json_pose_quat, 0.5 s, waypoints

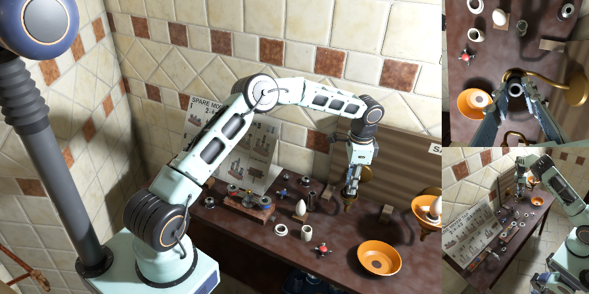R 626 -213 177, -1 -1 -100, 86 51 -1, 27. Camera -255 -458 991, 59 53 -61, 64 -77 -6
{"arm": {"position": [0.626, -0.213, 0.177], "rotation": [0.002, -0.497, -0.868, 0.006], "gripper": 0.027}}

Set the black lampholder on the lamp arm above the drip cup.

{"arm": {"position": [0.626, -0.212, 0.173], "rotation": [0.000, -0.578, -0.816, 0.005], "gripper": 0.016}}
